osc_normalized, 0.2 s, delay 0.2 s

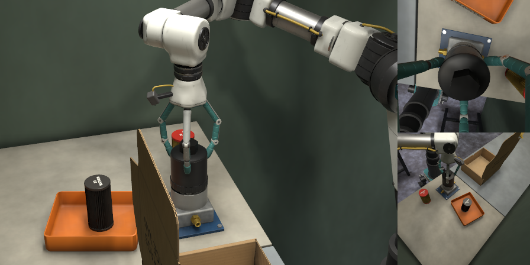R 503 -157 981, 0 0 -100, -20 -98 0, 74, tips 0 -42 198, 37 22 199, -38 23 199. Base. Camera 673 1050 1739, -14 -86 -49, -99 16 0

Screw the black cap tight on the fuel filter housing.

[0.002, -0.002, 0.001, -0.001, 0.003, -0.640, 0.33, 0.000, 0.000, 0.000, 0.000, 0.000, 0.000, 0.000, 0.000, 0.000, 0.000, 0.000, 0.000]
